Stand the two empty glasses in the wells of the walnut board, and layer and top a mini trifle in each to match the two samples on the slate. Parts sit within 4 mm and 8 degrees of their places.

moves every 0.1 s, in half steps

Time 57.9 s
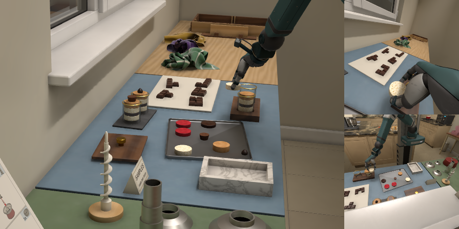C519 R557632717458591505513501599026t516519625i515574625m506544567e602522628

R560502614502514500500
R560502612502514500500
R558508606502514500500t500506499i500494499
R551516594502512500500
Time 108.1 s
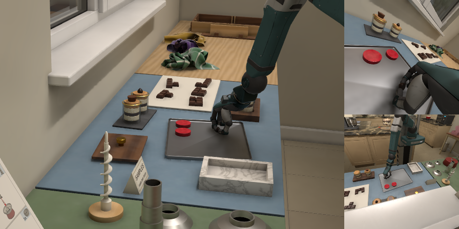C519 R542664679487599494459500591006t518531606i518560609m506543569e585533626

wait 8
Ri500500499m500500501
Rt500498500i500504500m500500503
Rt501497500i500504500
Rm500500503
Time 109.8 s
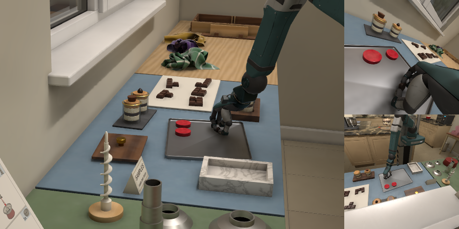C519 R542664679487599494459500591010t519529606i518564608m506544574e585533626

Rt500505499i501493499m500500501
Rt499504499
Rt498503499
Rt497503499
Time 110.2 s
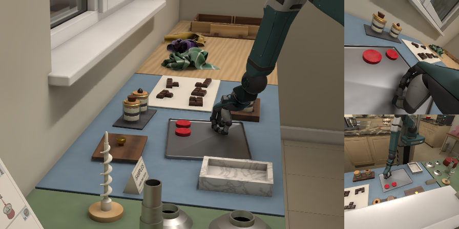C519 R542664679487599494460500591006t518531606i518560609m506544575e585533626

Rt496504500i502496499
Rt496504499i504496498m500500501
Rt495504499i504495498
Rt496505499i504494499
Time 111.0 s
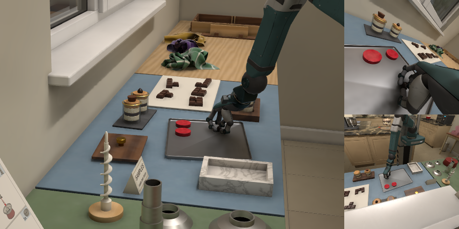C519 R542664679487599494459500591000t509537605i526555608m506544576e585533626

Rt496495501i504506501
Rt500496500i500505500
Rt507496500i495505500
Rt511496500i490505500
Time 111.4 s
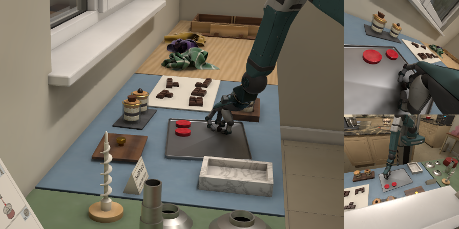C519 R542664679487599494460500591007t508531606i527562609m506544576e585533626

Rt511497500i490503500
Rt507500500i494500500
Rt503502499i498496499
Rt500505499i500493499
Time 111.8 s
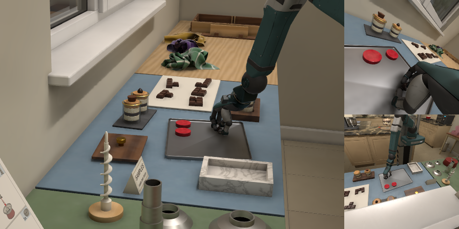C519 R542664679487599494460500591009t519530606i518564609m506544576e585533626

hold
Rt499503500
Rt498502500i501498500
Rt497501500i502498500
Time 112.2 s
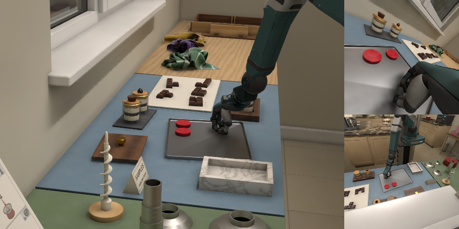C519 R542664679487599494459500591002t518534605i518558608m506544576e585533626

Rt496501500i503498500
Rt496501500i504498500
Rt495502500i504499500
Rt496503500i504498500
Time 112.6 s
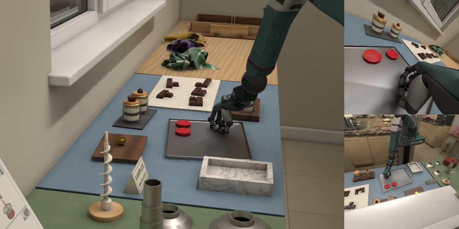C519 R542664679487599494459500591000t513535606i523556608m506544576e585533626

Rt497503500
Rt497499500i503501500
Rt496496500i504504500
Rt495495500i504506500
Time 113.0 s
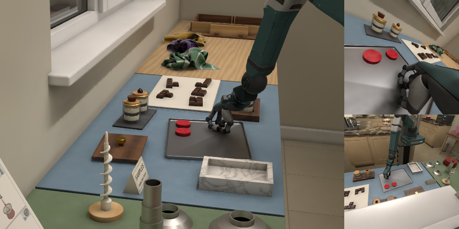C519 R542664679487599494459500591000t509535606i527556608m506544576e585533626

Rt498496500i502505500
Rt504496500i497505500
Rt510496500i491505500
Rt512497500i489504500
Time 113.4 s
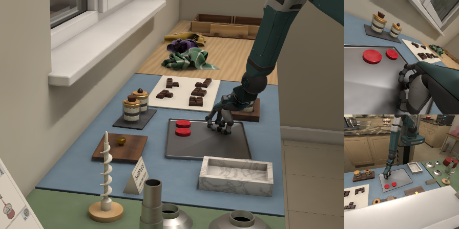C519 R542664679487599494460500591008t511530606i525563608m506544576e585533626

Ri492501500
Rt504502500i497497500
Rt501504500i500494500
Rt500505499i501493499
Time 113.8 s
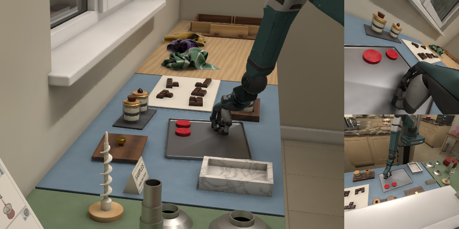C519 R542664679487599494460500591007t519530606i518562608m506544576e585533626

Rt499504499
hold
Ri500499500
Rt499500500
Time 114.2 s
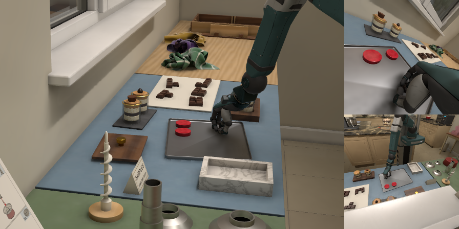C519 R542664679487599494459500591001t518534605i519558607m506544576e585533626

hold
Rt499500500
Rt498500500i501499500
hold
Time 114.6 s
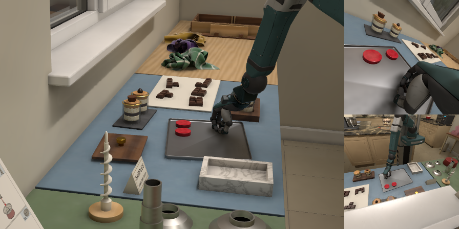C519 R542664679487599494459500591001t517534605i519557608m506544576e585533626

hold
Rt500497501i501505501
Rt500495501i501508501
Ri500507501
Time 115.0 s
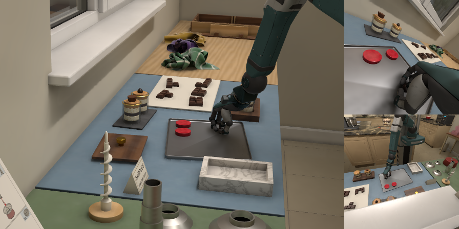C519 R542664679487599494460500591006t516532606i520561608m506544576e585533626

Rt501497500i499504500
Rt502498500i497502500
Rt503499500
Ri499499500
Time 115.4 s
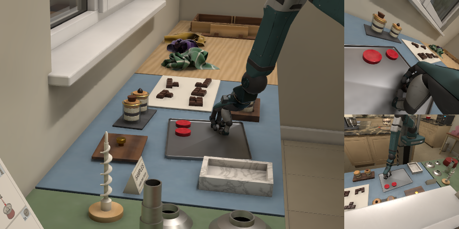C519 R542664679487599494460500591011t518528606i518565608m506544576e585533626

Rt502501500i500498500
Rt500503500i500495500
Rt500505499i501493499
Rt499505499
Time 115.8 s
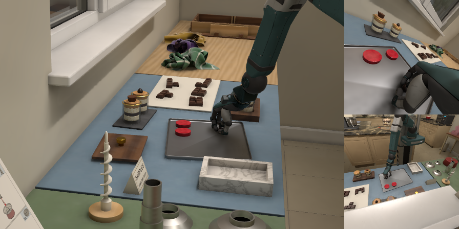C519 R542664679487599494459500591005t519532605i518559608m506544576e585533626

hold
hold
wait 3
Rt499500500
hold
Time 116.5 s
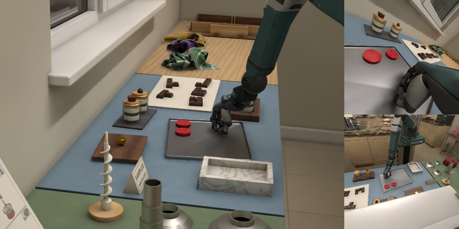C519 R542664679487599494459500591001t518534605i519558608m506544576e585533626

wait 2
Rt501498500i499503500
Rt501495501i499506501
Rt501495501i499507501
hold
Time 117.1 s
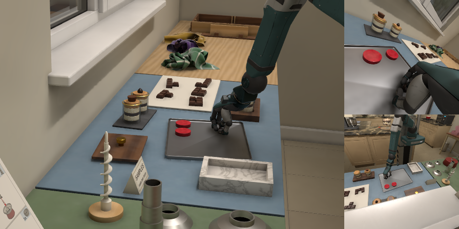C519 R542664679487599494460500591008t518530606i518563608m506544576e585533626

Rt500498500
hold
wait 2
Rt499499501i500501499m500500498
hold
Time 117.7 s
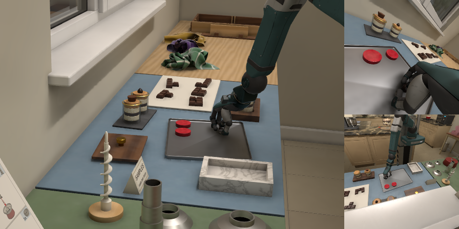C519 R542664679487599494459500591011t518528606i518565608m506544576e585533626

Ri500501499
hold
hold
Rt499496500i499504500
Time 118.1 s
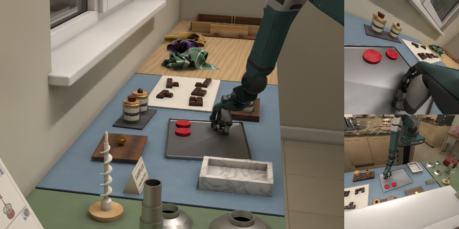C519 R542664679487599494460500591012t518528607i518566607m506544574e585533626

hold
hold
Rt500499500
R500498500
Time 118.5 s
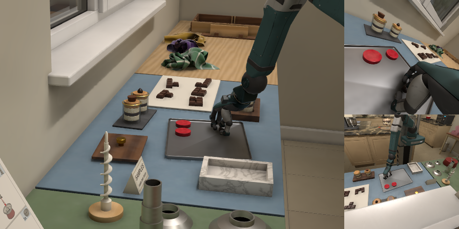C519 R542664679487599494460500591018t517524606i517570607m506544574e585533626

R500484500502498500500
R500470500502496498500
R500474498502492494500
R500486496504488492500
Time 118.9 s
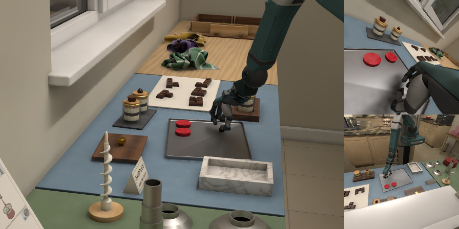C519 R542660679490599495455500590018t517524606i517570607m506544574e585529625

R500494496506484490500
R498496498506482488500
R498496498508480488500
R500496496508478488500
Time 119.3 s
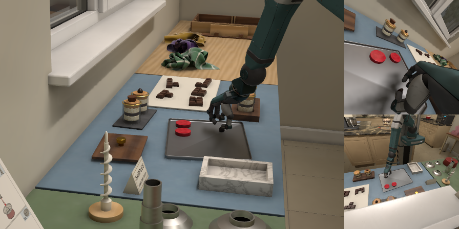C519 R542659678499600500443500582018t517524606i517570607m506544574e585528624

R500498496510476488500
R500498496512476488500
R500498496511474486500
R500498494513474486500
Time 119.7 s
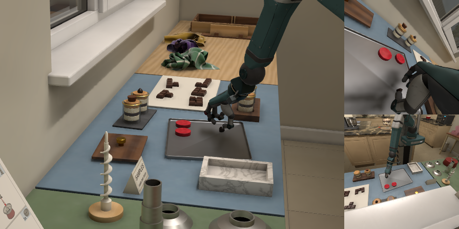C519 R542658678509599509429500570018t517524606i517570607m506544574e585527623

R498498494514474488500
R498498494514474488500
R500498494518470487500
R500498492523466485500
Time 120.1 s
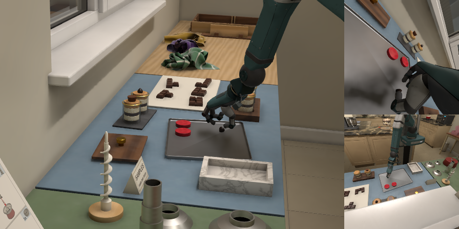C519 R542658677515596524415500553018t517524606i517570607m506544574e584527622

R500498492529462485500
R500498490533460485500
R500498488537462485500
R500498488540464487500
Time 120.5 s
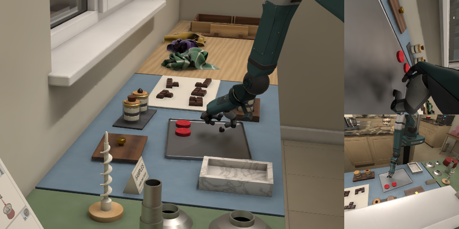C519 R542657676514584553404500527018t517524606i517570607m506544574e582527621

R500498490534474491500
R500500494524484495500
R500500498512492498500
R500500498504498500500
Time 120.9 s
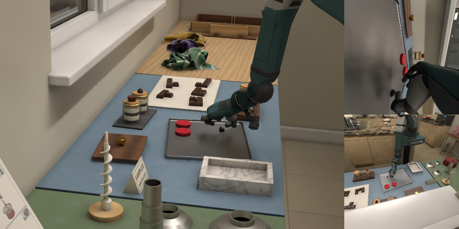C519 R542656675511574566401500516018t517524606i517570607m506544574e580529621

hold
R500500500500500500500
R500500502
R504502510494506500500
R507506518488512502500
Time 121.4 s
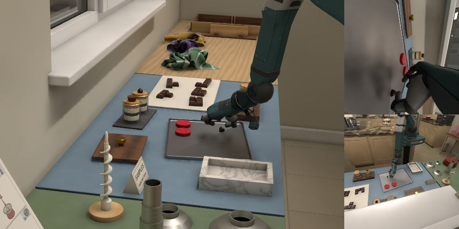C519 R542656676511575565401500517018t517524606i517570607m506544574e581529621

R511510526482518505500
R513514532478522505500
R509520526482518505500
R505526516490510502500t501505500i501496500
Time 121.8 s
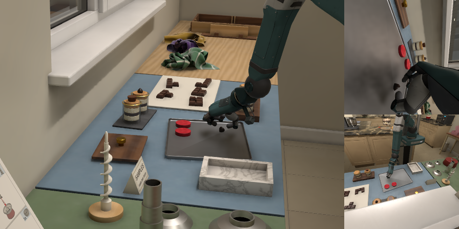C519 R545660681516584552405500530018t517524606i517570607m506544574e583531624

R502522508i501495500
R502514502
Rt500502500i500495500
R500502500i500495500
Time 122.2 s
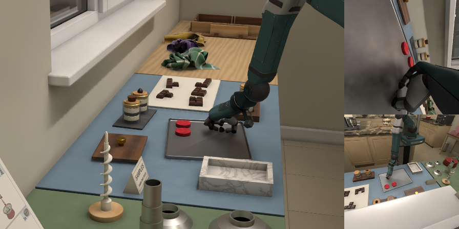C519 R545663682517585550405500532010t518529607i518565608m506544574e582534625

Rt500502500
Rt500503500i501495500
Rt500499500i500499500
Rt500501499i500498499m500500499
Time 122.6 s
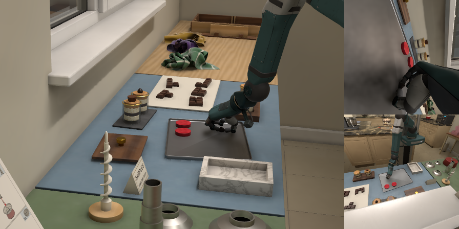C519 R545663682517585550405500532007t518530607i518561608m506544574e582534625

Rt500503498i500497498m500500497
Rt500503498
Rt500502499i500497499m500500497
Rt500501500m500500497
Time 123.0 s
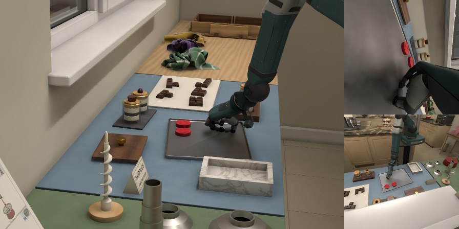C519 R545663682517585550405500532006t518531606i518561607m506544571e582534625

R500500500498502500500m500500497
R500492500494506502500
R500486500488512506500
R500484500482518509500
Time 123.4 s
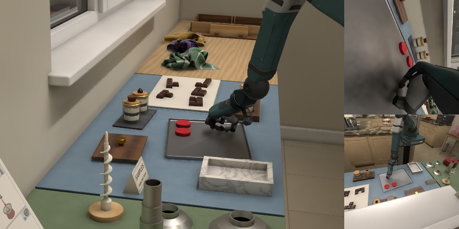C519 R545662682517587546407500536006t518531606i518561608m507544568e583532625

R500488500480520509500
R500492502482520509500
R500496502486516508500
R500498500488514506500
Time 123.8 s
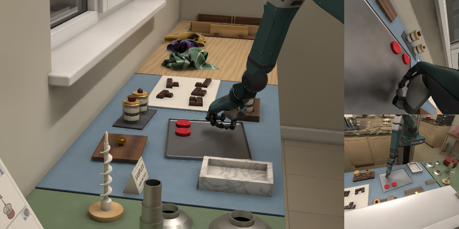C519 R545661682517593532413499549006t518531606i518561608m507544568e584530624

R500498500490512506500
R500498500492512506500
R500500500492510504500
R500500500492510504500
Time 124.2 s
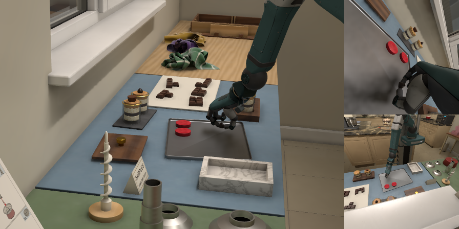C519 R545660681515596524417499556006t518531606i518561608m507544568e585530624

R500500500494510504500
R500498500494508504500
R500498500496508504500
R500500500496506504500
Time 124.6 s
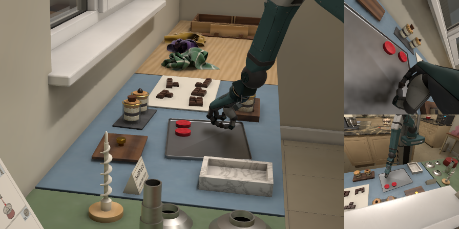C519 R545660681514597519421499562006t518531606i518561608m507544568e585529625

R500500500496506504500
R498500500496506504500
R500500500496506502500
R500500500496506502500
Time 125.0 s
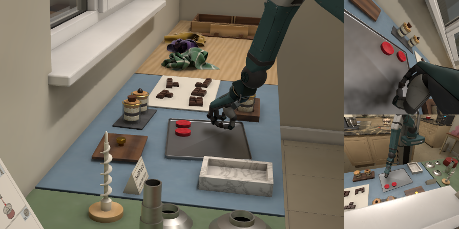C519 R545660681512598515424499565006t518531606i518561608m507544568e585529625

R500498500498506504500
R500498500498506504500
R500500500496506502500
R500500500496506502500
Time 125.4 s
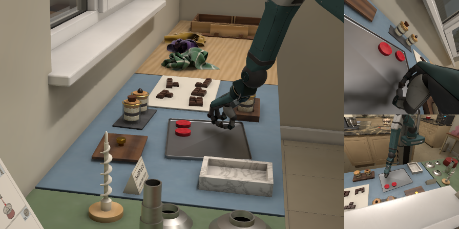C519 R545660681510599512427499569006t518531606i518561608m507544568e585529625

R500500500496508504500
R500500500492516510500
R500500500489526514500
R500500500485534521500
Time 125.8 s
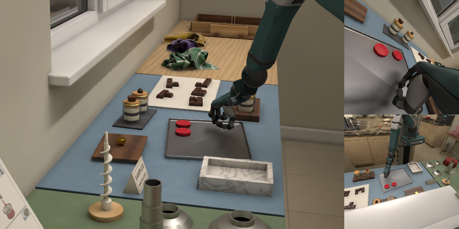C519 R544660681504600506436498577006t518531606i518561608m507544568e586529625

R500500500483542527500
R500500498485546533500
R500500498487546534500
R500500498489546536500m500500499
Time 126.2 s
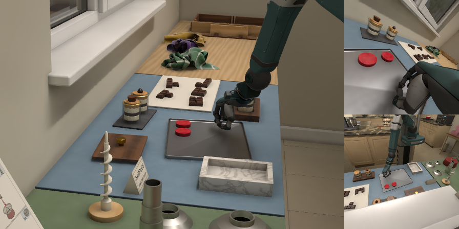C519 R543660680482598496465497594006t518531606i518561608m507544568e586530626

R500500498491544538500t500502499i501496498
R500500500496540542500m500500498
R500500498498538542500i501495498m500501498
R500500498499530538500t500503499m500500497
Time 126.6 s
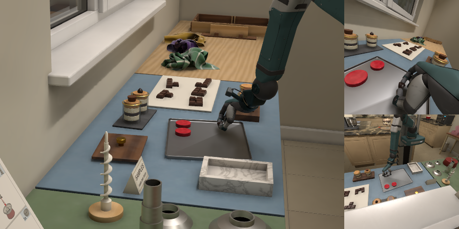C519 R542660680452588502497496600006t518531606i518561608m507544566e586533627

R500502498501520530500t500501499i500496498m500501498
R498502500503512520500t500500499i500498499m499500500
R500502500502508512500m500500502
R500500500500506508500
